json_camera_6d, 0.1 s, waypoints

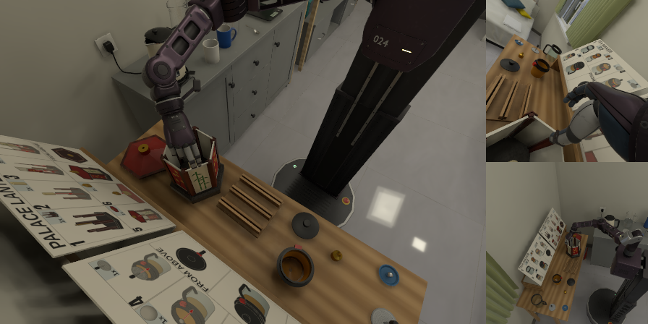R -130 -19 591, 4 64 77, 39 70 -60, 56, tips 13 5 105, 20 73 106, 6 73 105, -8 34 56, -18 33 50. Base. Camera 732, 1 -54 -84
{"arm": {"position": [-0.130, -0.019, 0.591], "rotation": [0.921, -0.323, 0.219, 0.389, 0.701, -0.598], "gripper": 0.056, "thumb": [0.013, 0.005, 0.105], "index": [0.020, 0.073, 0.106], "middle": [0.006, 0.073, 0.105], "ring": [-0.008, 0.034, 0.056], "little": [-0.018, 0.033, 0.050]}, "base": [0.000, 0.000, 0.000]}

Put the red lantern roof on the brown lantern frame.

{"arm": {"position": [-0.130, -0.020, 0.589], "rotation": [0.920, -0.325, 0.218, 0.389, 0.700, -0.599], "gripper": 0.056, "thumb": [0.013, 0.005, 0.105], "index": [0.021, 0.073, 0.106], "middle": [0.006, 0.074, 0.105], "ring": [-0.008, 0.034, 0.056], "little": [-0.018, 0.033, 0.050]}, "base": [-0.001, 0.001, -0.001]}
